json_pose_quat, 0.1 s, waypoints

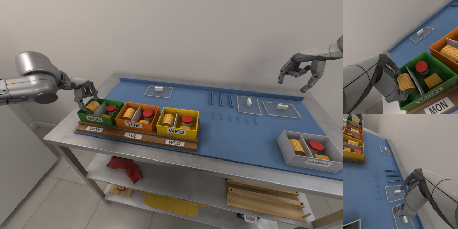R 596 -425 216, 0 0 -100, 82 57 0, 36, tips 13 15 134, 16 87 136, 7 47 80, -11 43 71. L 638 344 96, -1 0 -100, -98 22 1, 30, tips 13 -18 134, 17 -79 135, 7 -48 68, -11 -47 60. Base. Head 0 42. Camera 138 0 487, 74 0 -67, 0 -100 0
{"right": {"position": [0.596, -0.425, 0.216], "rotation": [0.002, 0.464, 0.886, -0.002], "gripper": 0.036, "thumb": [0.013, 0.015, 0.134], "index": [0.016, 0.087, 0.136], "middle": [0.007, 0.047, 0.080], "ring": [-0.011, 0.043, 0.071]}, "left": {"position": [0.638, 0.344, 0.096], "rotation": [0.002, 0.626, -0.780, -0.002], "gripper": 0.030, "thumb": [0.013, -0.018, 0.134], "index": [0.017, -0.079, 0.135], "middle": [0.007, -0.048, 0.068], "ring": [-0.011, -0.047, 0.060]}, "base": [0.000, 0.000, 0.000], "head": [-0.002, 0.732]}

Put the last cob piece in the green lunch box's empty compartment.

{"right": {"rotation": [0.002, 0.464, 0.886, -0.001]}, "left": {"position": [0.637, 0.344, 0.085], "rotation": [0.001, 0.630, -0.777, 0.002], "gripper": 0.015, "thumb": [0.012, -0.026, 0.133], "index": [0.017, -0.072, 0.134]}, "base": [0.000, 0.000, 0.001]}
